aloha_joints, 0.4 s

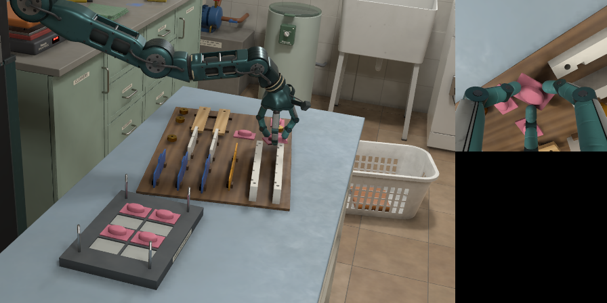R joints -16 61 39 17 -60 155, 703 213 49, 5 4 -100, -79 -61 -6, 39, tips 0 -27 151, 25 14 152, -25 14 152. Torso joints 626. Base. Camera 985 -1450 800, -22 87 -44, 96 28 8
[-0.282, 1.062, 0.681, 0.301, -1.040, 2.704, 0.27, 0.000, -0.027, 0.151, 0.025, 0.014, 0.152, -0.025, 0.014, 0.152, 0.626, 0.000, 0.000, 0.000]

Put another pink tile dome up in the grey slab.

[-0.282, 1.069, 0.718, 0.293, -1.085, 2.720, 0.17, 0.000, -0.023, 0.150, 0.019, 0.010, 0.149, -0.019, 0.010, 0.149, 0.626, 0.000, 0.000, 0.000]
